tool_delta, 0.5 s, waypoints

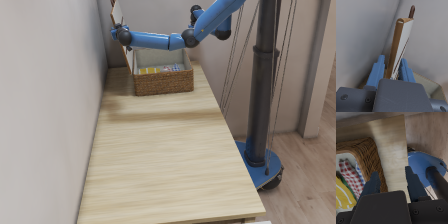R 145 741 2177, -7 100 -1, 99 7 10, 51. L -314 481 1714, -34 4 94, 92 -17 35, 30. Base. Camera 926, -3 52 86, 100 6 0

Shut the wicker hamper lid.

R500500500 L500500526500500500500 B500500500
